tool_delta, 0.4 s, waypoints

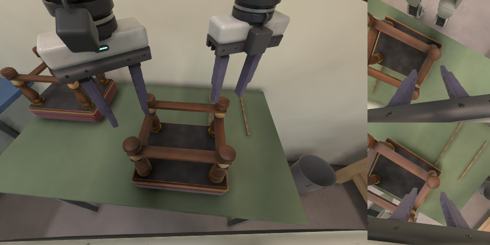R 110 255 291, -1 100 0, 95 1 31, 58. L -117 246 216, 0 100 1, -87 0 -50, 58. Base. Camera 540, 0 79 62, 100 0 0

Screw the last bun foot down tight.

R522511543499500449500 L526518525500500431500 B500500500
